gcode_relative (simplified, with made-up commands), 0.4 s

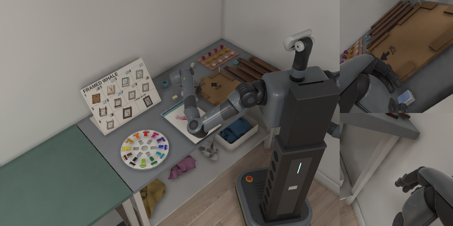R 292 -172 729, 1 1 -100, 92 -39 1, 96, tips 17 -13 122, 29 106 123, 6 107 125, -18 107 121. L 427 425 850, 0 0 -100, -53 85 0, 29, tips 17 -24 123, 26 -69 125, 6 -70 124, -13 -40 67. Base. Camera -1047 618 2252, 69 -1 -72, -12 -99 -10

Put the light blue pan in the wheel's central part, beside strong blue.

T2 G91 G1 X3.7 Y-2.0 Z-1.5 A0.0 B0.0 C0.0 S29.1
